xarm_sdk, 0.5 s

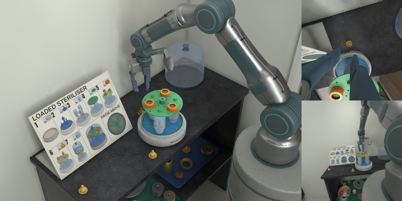R 643 -24 983, -2 -2 -100, -61 -80 2, 32. Base. Camera -221 1066 2101, 46 -60 -65, -80 -60 -1
arm.set_servo_cartesian([643.3, -24.3, 983.2, 178.7, 0.1, -37.3])
arm.set_gripper_position(301)
base.move(0.0, 0.0, 0.0)

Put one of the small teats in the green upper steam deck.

arm.set_servo_cartesian([656.3, -34.5, 886.7, 179.8, -0.3, -30.5])
base.move(0.2, -0.3, 0.0)
